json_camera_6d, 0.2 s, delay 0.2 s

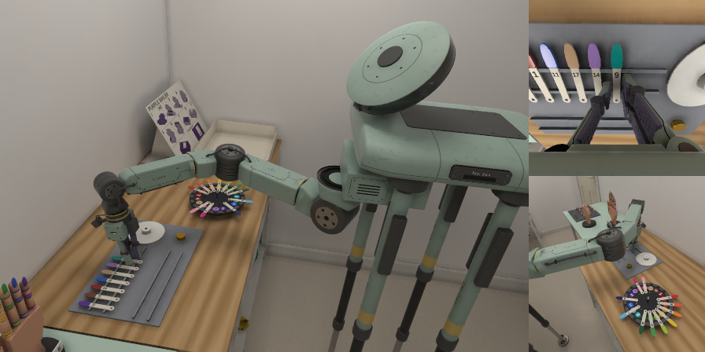R -403 244 1171, 7 87 48, 15 -48 86, 17. Base. Camera 853, 7 -86 -50
{"arm": {"position": [-0.403, 0.244, 1.171], "rotation": [-0.987, -0.008, 0.162, 0.145, -0.485, 0.863], "gripper": 0.017}, "base": [0.000, 0.000, 0.000]}

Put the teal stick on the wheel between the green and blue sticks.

{"arm": {"position": [-0.403, 0.245, 1.172], "rotation": [-0.987, -0.009, 0.161, 0.146, -0.485, 0.862], "gripper": 0.009}, "base": [0.000, 0.000, 0.000]}
